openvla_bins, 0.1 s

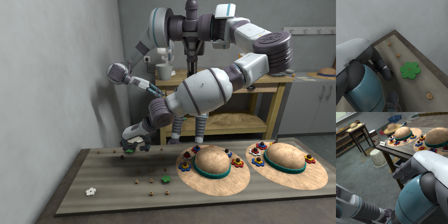R -82 -126 1097, 58 34 74, 65 35 -67, 119, tips 21 -14 152, 30 130 154, 6 130 155. L -140 171 779, -1 84 54, 100 5 -6, 13, tips 24 -34 133, 26 -81 135, 9 -55 93. Base. Camera 541, -1 -91 -41

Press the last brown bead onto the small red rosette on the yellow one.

128 128 128 128 128 128 255 128 128 128 128 128 128 128 128 128 117 135 130 128 132 131 29 128 128 128 128 128 128 128 128 128 128 128 128
